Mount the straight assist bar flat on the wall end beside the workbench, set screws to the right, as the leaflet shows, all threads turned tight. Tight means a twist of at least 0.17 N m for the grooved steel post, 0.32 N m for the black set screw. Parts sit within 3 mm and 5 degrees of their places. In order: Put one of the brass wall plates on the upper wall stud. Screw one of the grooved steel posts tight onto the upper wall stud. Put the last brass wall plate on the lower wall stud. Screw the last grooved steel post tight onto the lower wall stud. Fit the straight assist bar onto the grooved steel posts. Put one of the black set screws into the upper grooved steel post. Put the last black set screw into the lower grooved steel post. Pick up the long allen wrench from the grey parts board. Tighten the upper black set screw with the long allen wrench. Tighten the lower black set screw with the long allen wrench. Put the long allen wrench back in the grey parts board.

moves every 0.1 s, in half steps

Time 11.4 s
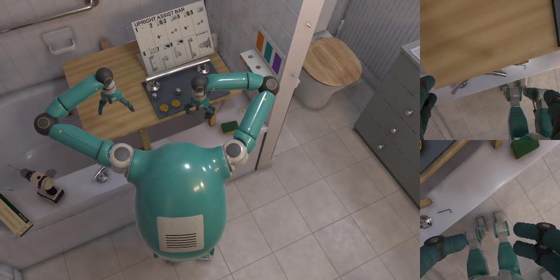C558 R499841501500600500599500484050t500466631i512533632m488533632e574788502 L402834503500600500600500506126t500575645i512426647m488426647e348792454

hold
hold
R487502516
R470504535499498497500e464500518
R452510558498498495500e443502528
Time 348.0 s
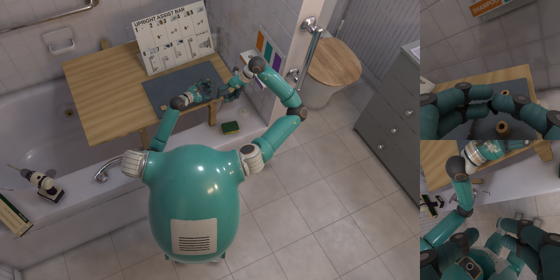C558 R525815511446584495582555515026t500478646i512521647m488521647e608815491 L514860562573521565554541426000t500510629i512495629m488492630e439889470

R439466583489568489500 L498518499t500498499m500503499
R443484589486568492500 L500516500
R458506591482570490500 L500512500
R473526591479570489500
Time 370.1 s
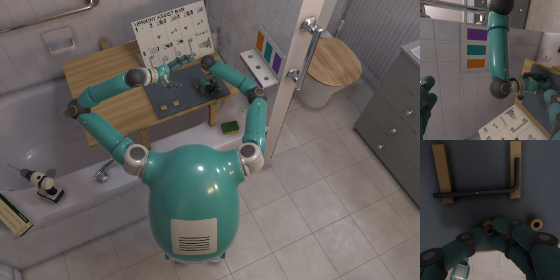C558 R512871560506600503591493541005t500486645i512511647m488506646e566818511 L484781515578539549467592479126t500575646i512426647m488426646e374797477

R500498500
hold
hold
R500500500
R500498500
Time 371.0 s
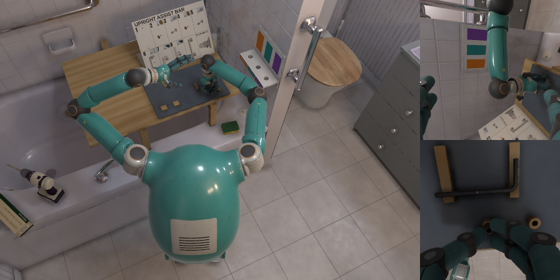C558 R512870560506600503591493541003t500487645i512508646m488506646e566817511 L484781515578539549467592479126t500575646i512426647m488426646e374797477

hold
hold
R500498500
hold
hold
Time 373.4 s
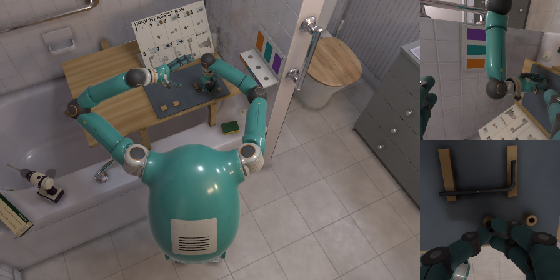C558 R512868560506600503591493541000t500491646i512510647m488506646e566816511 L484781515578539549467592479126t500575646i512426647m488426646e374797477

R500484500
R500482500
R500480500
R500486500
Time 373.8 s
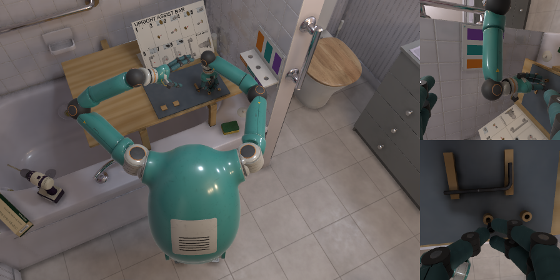C558 R512864560506600503591493541000t500491646i512510647m488506646e566814511 L484781515578539549467592479126t500575646i512426647m488426646e374797477

hold
hold
R495482496499498502500 L509500489501500503500t500495500i500504500m500504500
R490462487500496506500 L517500479500500504500t500488500i500512500m500512500
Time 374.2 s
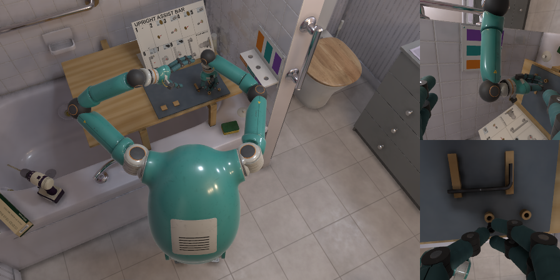C558 R512862560506600502591494542000t500491646i512510647m488506646e566813511 L484782514578539549466592480126t500574646i512427647m488427647e375797477

R482452471496490516500 L522500474500500504500i500512500m500512500
R476454455493486523500 L522500474501500503500t500490500i500511500m500511500
R471460445492482529500 L522500474t500493500i500511500m500511500
R474466439494480530500 L521498476t500494500i500511500m500511500
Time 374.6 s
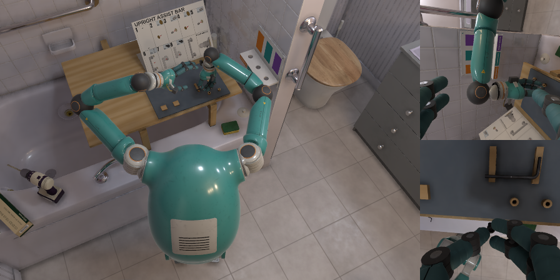C558 R507852551490599499586509550000t500491646i512510647m488506646e571812510 L489782509577541549464591480103t500561646i512441647m488442647e378794480

R480468435494480530500 L523498477t500494500i500511500m500511500
R484466430494480530500 L523498477499500497500t500494500i500511500m500511500
R490466426494480530500 L523498477t500493500i500511500m500512500
R498468423491482531500 L523498477499500497500t500492500i500511500m500512500
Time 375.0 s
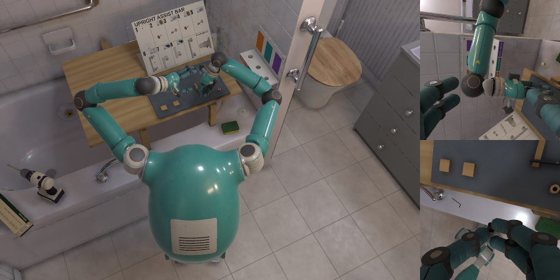C558 R502844534466594491571532562000t500491646i512510647m488506646e582815507 L494781503577540549466592479079t500553646i512456647m488457647e382791483

R507468422491484533500 L523498477t500491500i500511500m500512500
R515468424489488532500 L521500476499500497500t500491500i500512500m500512500
R523468425489492532500 L522500474t500491500i500512500m500512500
R530468428487496531500 L520500474t500491500i500513500m500512500
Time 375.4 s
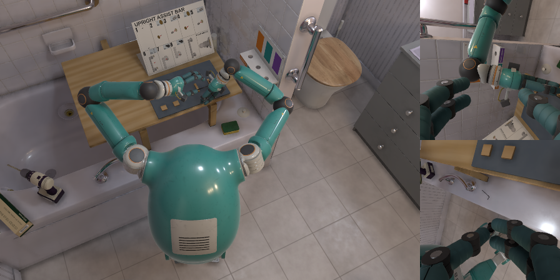C558 R505836517446582481556552564000t500491646i512510647m488506646e596820500 L499781498578539549467592479055t500542646i512469647m488471647e386788485

R538466431486498533500 L519498475t500490500i500513500m500512500
R541466433484502532500e577514435 L516500478t500489500i500506500m500506500
R542468435481506529500 L510500487t500488500i500506500m500505500
R543468438478508527500 Lt500487499
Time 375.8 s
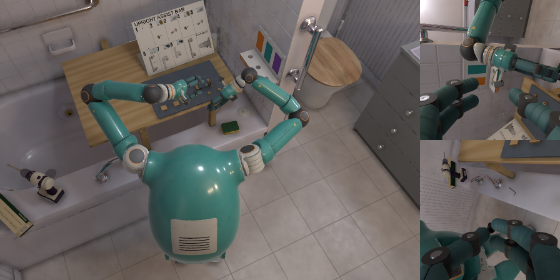C558 R514828503428565474544571555000t500491646i512510647m488506646e612823486 L502781494578539549467592479033t500530646i512479647m488479647e389786487

R543472444474506526500 Lt500498499i500503499m500503499
R539478449473504523500 Lt500495498i500505498m500505498
R536482456471504523500 Lt500497500i500501500m500501500
R533482464470502520500 Lt500495500i500502500m500502500
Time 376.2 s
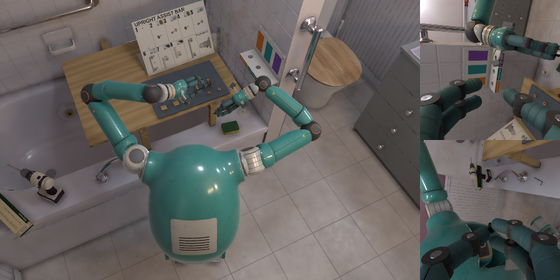C558 R522823492417545467532587537000t500491646i512510647m488506646e624825470 L502781494578539549467592479024t500524645i512482646m488482646e389786487

R531482474470500520500 Lt500495499i500503499m500502499
R529480482469500522500 Lt500498500i500499500m500499500
R531480489471502523500e513522464 Lt500498500
R530480495474502521500e511522468
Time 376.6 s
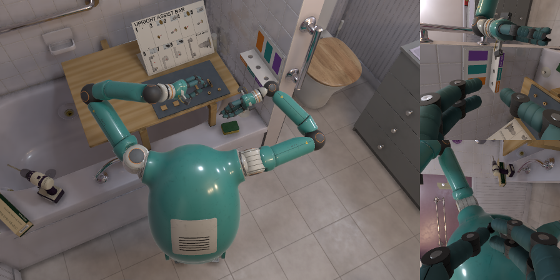C558 R529818488411523461518597516000t500491646i512510647m488506646e628829461 L502781494578539549467592479021t500520645i512482646m488482646e389785487

R526482500477502519500
R521486502482502516500
R516490504488502512500
R511492505492500508500
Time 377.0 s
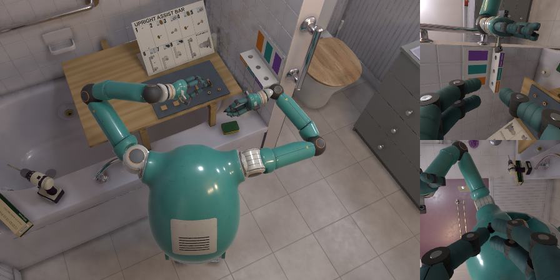C558 R533815489409509460508600505000t500491646i512510647m488506646e629834457 L502781494578539549467592479021t500520645i512481646m488482646e389786487

hold
R500500500499500502500
hold
hold
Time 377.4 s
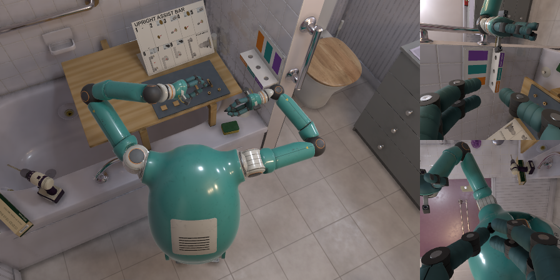C558 R533814489408507460506600503000t500491646i512510647m488506646e629835457 L502781494578539549467592479021t500520645i512481646m488482646e389786487

hold
B499497500
B498492500
B496486501
B494480501
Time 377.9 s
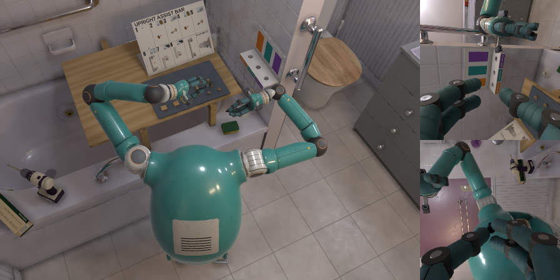C558 R536814488409507460506600503000t500491646i512510647m488506646e632835456 L504781493578539549467592479021t500520645i512481646m488482646e393786486

B493476501
B492472501
B492469501
B491466501
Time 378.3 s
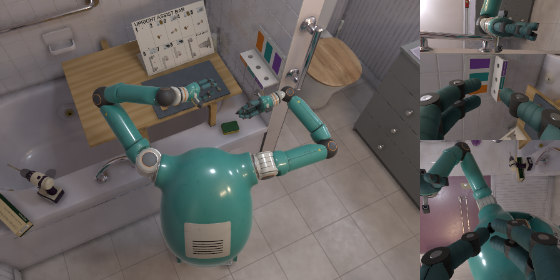C558 R548814486409507460506600503000t500491646i512510647m488506646e644835453 L516781490578539549467592479021t500520645i512481646m488482646e404786483

B490464502
B490464502
B490465501
B490466501
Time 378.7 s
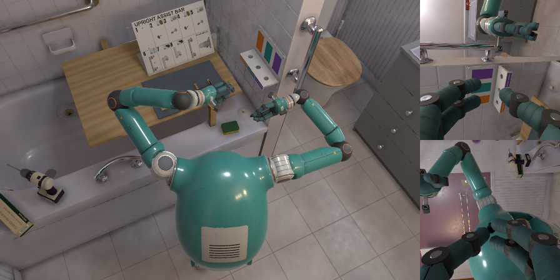C558 R563814482409507460506600503000t500491646i512510647m488506646e659835450 L532781487578539549467592479021t500520645i512481646m488482646e419786478

B491468501
B492471501
B493475501
B494480501
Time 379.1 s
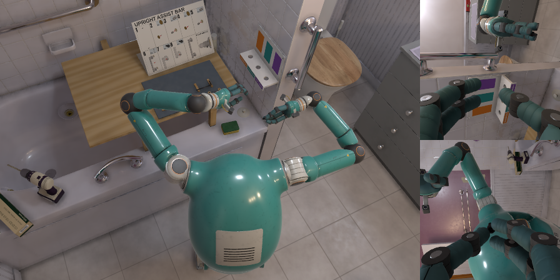C558 R576814479409507459506600504000t500491646i512510647m488506646e672835447 L545781484577539550467592479021t500520645i512481646m488482646e432786475

B496485501
B498490501
hold
B500498500
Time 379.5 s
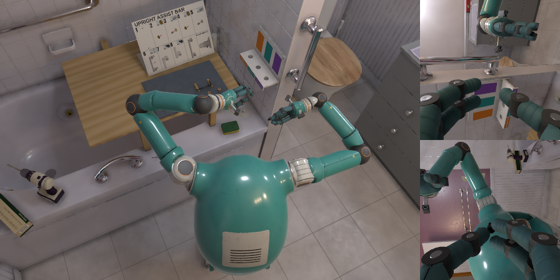C558 R581814478409507459506600504000t500491646i512510647m488506646e677835447 L549781483577539550467592479021t500520645i512481646m488482646e437786474

B502495500
B503491500
B505487500
B507483500
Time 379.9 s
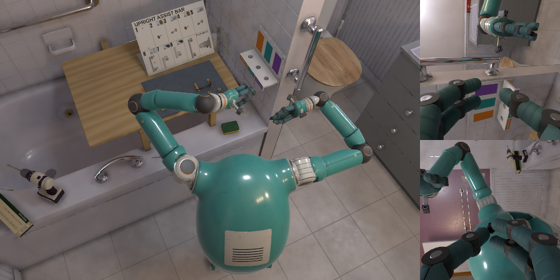C558 R584814479409507459506600504000t500491646i512510647m488506646e680835448 L552781484577539550467592479021t500520645i512481646m488482646e440786475

B508479500
R502500501 B509476500
B511473500
B512470500
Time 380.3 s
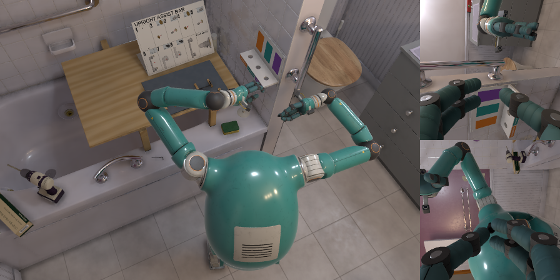C558 R592814483409507459506600504000t500491646i512510647m488506646e690835453 L560781488577539550467592479021t500520645i512481646m488482646e450786479

B512468500
B513466500
B514464500
B515463500
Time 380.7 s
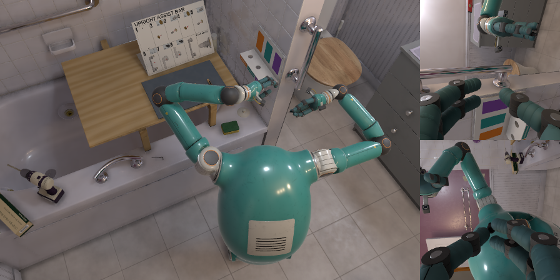C558 R608814490409507459506600504000t500491646i512510647m488506646e704835459 L576781495577539550467592479021t500520645i512481646m488482646e464786486

B515462501
B515462501
B515462500
B515462500
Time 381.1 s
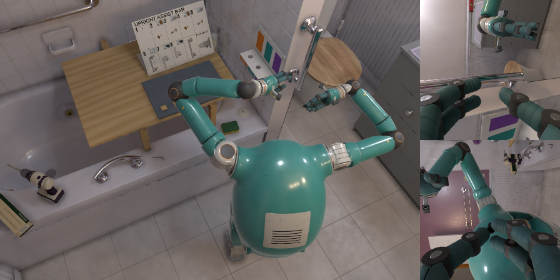C558 R624814497409507459506600504000t500491646i512510647m488506646e720835466 L593781502577539550467592479021t500520645i512481646m488482646e481786493

B515462500
B514463500
B514465500
B513467500
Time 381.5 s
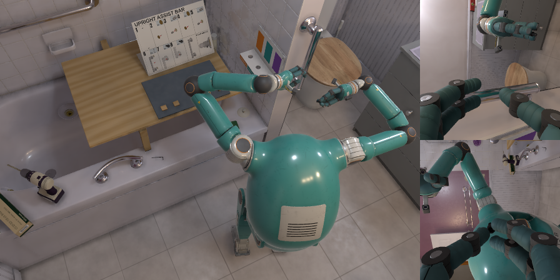C558 R640814504409507459506600504000t500491646i512510647m488506646e736835473 L609781509577539550467592479021t500520645i512481646m488482646e496786500

B512470500
B511472500
B510475501
B509478501
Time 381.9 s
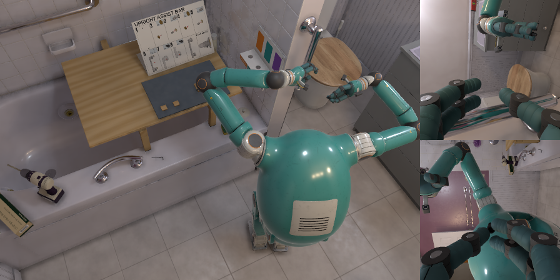C558 R651814509409507459506600504000t500491646i512510647m488506646e748835479 L619781514577539550467592479021t500520645i512481646m488482646e508786505

B507482500
B506485500
B504489500
B503493500
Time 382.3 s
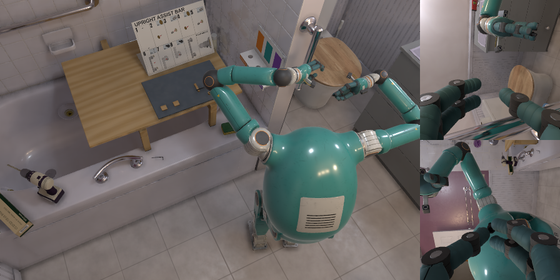C558 R659814513409507459506600503000t500491646i512510647m488506646e755835482 L627781518577539550467592478021t500520645i512481646m488482646e515786508

hold
hold
hold
hold
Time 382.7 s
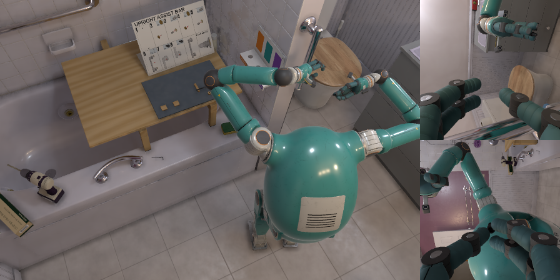C558 R659814513409507459506600504000t500491646i512510647m488506646e756835482 L627781518577539550467592479021t500520645i512481646m488482646e516786509

hold
hold
hold
R489504515 L495500507
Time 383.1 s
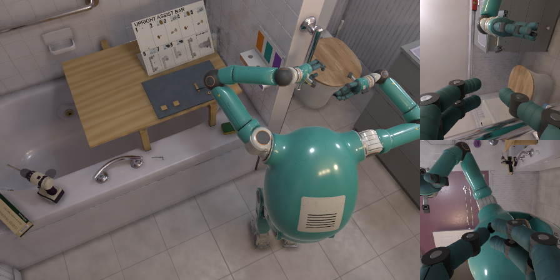C558 R659814514409507459506600504000t500491646i512510647m488506646e756835482 L628781518577539550467592479021t500520645i512481646m488482646e516786509

R478510532 L490500513
R466514549 L488500519500502500500
R460516559500502500500 L488500519
R458516563 L488500519
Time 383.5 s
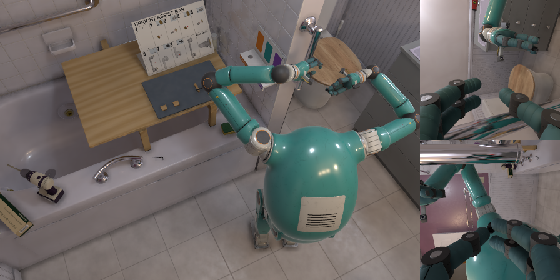C558 R652818525409507459506600503000t500491646i512510647m488506646e750838493 L625781522578539549467592479021t500520645i512481646m488482646e513788508

R458518565 L489500517
R458518565
R458518563498502499500
R461516557 L500500500
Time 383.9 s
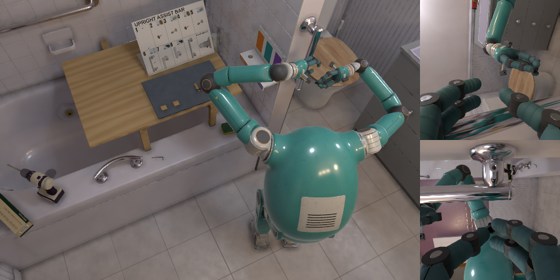C558 R642822538409507459506600502000t500491646i512510647m488506646e740842506 L624781523578539549467592479021t500520645i512481646m488482646e512789507

R466514549
R476512537
R482508527
R490504513
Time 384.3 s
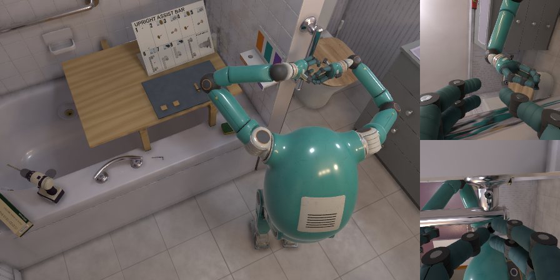C558 R637824546409507459506600503000t500491646i512510647m488506646e732844513 L624781524578539549467592479021t500520645i512481646m488482646e512789507

R496502505501502498500
R500500500
R501498498500502500500
hold
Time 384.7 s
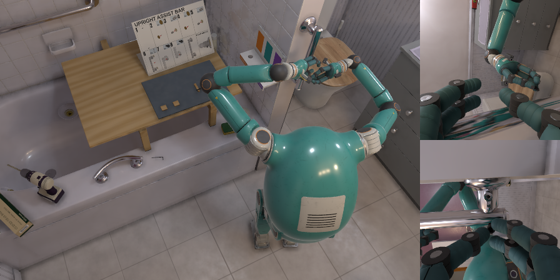C558 R637824546409507460507600503000t500491646i512510647m488506646e732844513 L624781524578539549467592479021t500520645i512481646m488482646e512789507

hold
hold
L498500504
L496500509
L495500511
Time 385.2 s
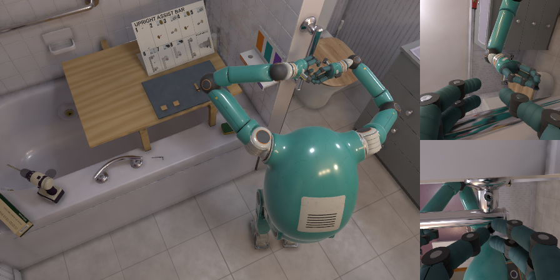C558 R637824546409507460507600503000t500491646i512510647m488506646e732844513 L624781524578539549467592479021t500520645i512481646m488482646e511790507

L495500511
L496500509
L496500509
L495500511
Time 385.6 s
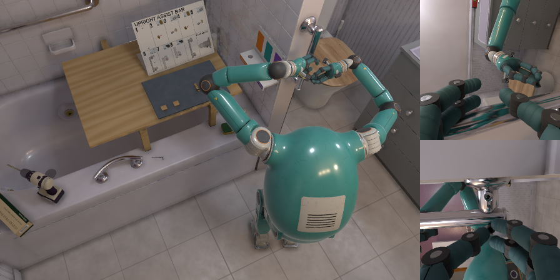C558 R637824546409507460507600503000t500491646i512510647m488506646e732844513 L623781526578539549467592479021t500520645i512481646m488482646e511791507

L495500511
L495500511
L495500511
L493500512
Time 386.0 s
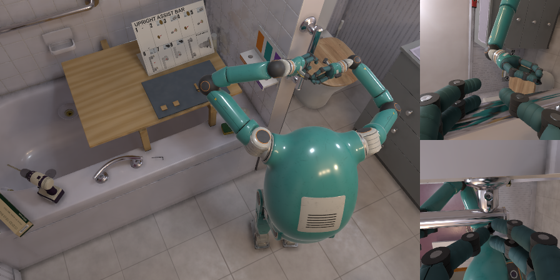C558 R637824545409507460507600503000t500491646i512510647m488506646e732844513 L622781528578539549467592479021t500520645i512481646m488482646e510792507

L499500502500500500500m500499501
L500500500
hold
Lm500499500
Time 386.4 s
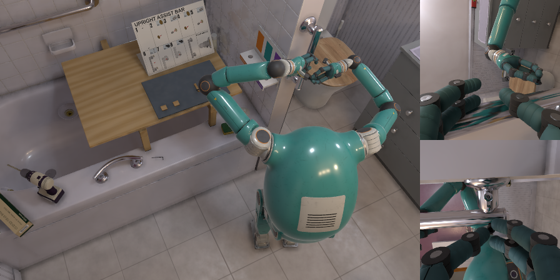C558 R637824546409507460507600503000t500491646i512510647m488506646e732844513 L622781528578539549466592480021t500520645i512481646m488481647e510792507

Lm500499500
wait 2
L498500506
L496500509499498497500
L494500510
L492500514
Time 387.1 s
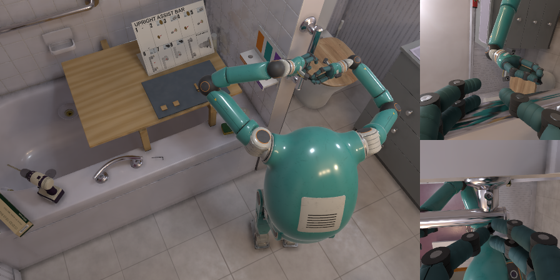C558 R637824545409507460507600503000t500491646i512510647m488506646e732844513 L622781528578539549467592480021t500520645i512481646m488481647e510793507

L499500502500500500500m500498500
L499500502498498499500
hold
hold
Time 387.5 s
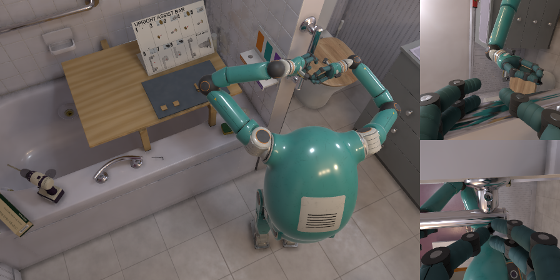C558 R637824546409507460507600503000t500491646i512510647m488506646e732844513 L622781528578539549467592480021t500520645i512481646m488481646e510792507

Lm500498501
hold
R497500503
R490500509
R482502516
R476502520499500502500
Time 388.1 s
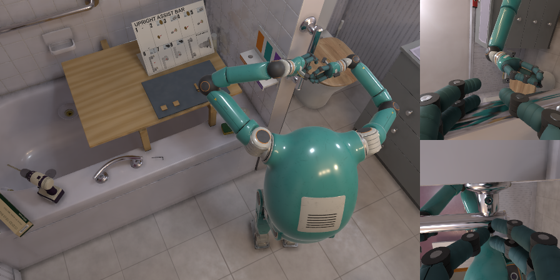C558 R636824547409507460507600503000t500491646i512510647m488506646e730844514 L622781528578539549467592479021t500520645i512481646m488481647e510792507

R476502520
R477502519
R482502516
R489500511
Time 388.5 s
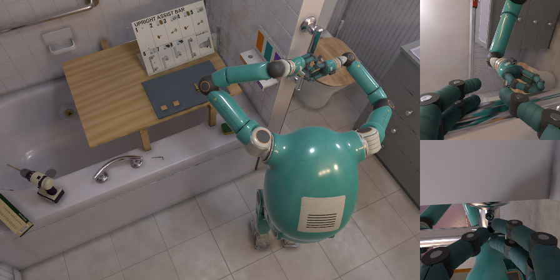C558 R630824551409506460506600502000t500491646i512510647m488506646e726844518 L622781528578539549467592480022t500520645i512481646m488481647e510792507

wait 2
R500502500
hold
Lm500498500
hold
R501500503
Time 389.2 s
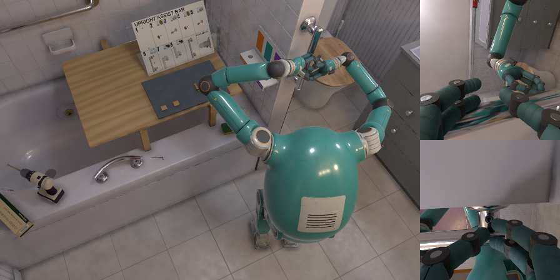C558 R630824551408506460506600502000t500491646i512510647m488506646e725844518 L622781528578539549467592479021t500520645i512481646m488481647e510792507

hold
hold
hold
R491502496
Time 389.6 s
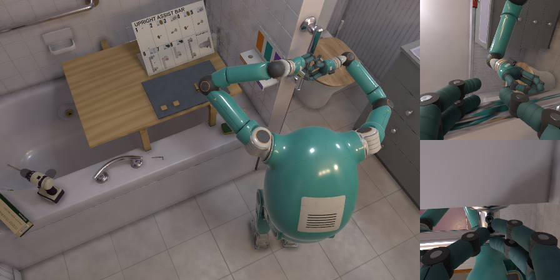C558 R630824551408506460506600502000t500491646i512510647m488506646e725844518 L622781528578539549467592479021t500520645i512481646m488481647e510792507

R483500493
R483500495
R488500497
hold
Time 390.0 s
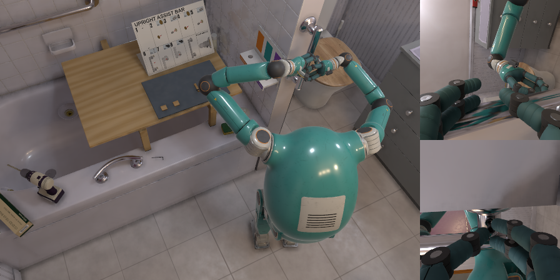C558 R627824550408506460506600502000t500491646i512510647m488506646e724845519 L622781528578539549467592479021t500520645i512481646m488481647e510792507

hold
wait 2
R496500500
R494500500
R494500498
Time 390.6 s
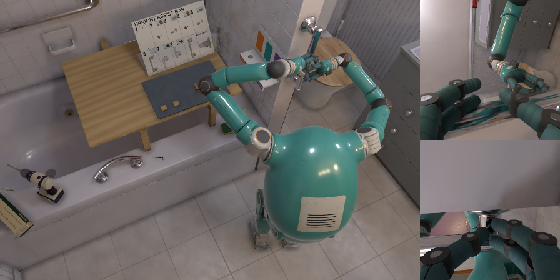C558 R626824550408506460506600502000t500491646i512510647m488506646e724845519 L622781528578539549467592479021t500520645i512481646m488481647e510792507

R496502498
R496502500
R494500500
R494500500
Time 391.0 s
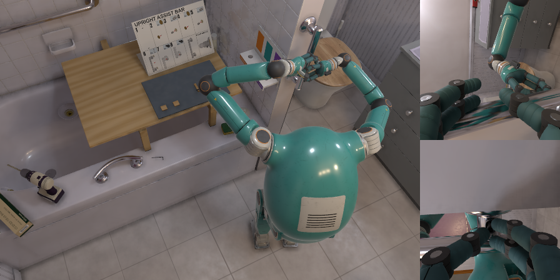C558 R625824549408506460506600502000t500491646i512510647m488506646e724845519 L622781528578539549467592479021t500520645i512481646m488481646e510792507

R494500498
R496500498
R496500500
R496502500
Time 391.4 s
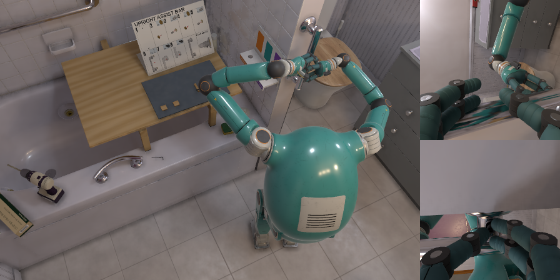C558 R624824549408506460506600502000t500491646i512510647m488506646e723845519 L622781528578539549467592479021t500520645i512481646m488481646e510792507

R494502500
R494502500
R500500500t500502499 L499500502500500500500
R502500501t500503498 Lm500498501
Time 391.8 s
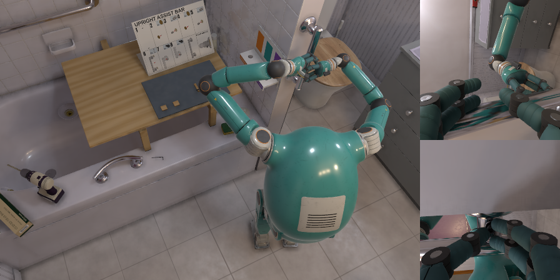C558 R624824549408506460506600502000t500491646i512510647m488506646e723845519 L622781528578539549467592480021t500520645i512481646m488481646e510792507

Rt500504498
Rt500505497
Rt500505497 L499500502
Rt500506497
Rt500504499i500497499
Rt500501500i500499500 Lm500499500
Rt500498500i500501500m500501500
Rt500497500i500502500m500503500
Rt500496500i500504500m500504500
Rt500494500i500506500m500507500
